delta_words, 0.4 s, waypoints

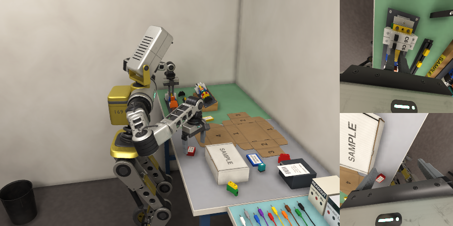R 85 722 1138, 0 100 0, -70 0 -72, 110. L -19 820 2014, 0 100 0, 99 0 16, 11. Base. Camera 896, -2 44 90, 100 4 0

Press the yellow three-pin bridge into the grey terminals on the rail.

R right 1 up 1 away 2 tipaway 0 L down 8 tipaway 0 close 11 B500500500
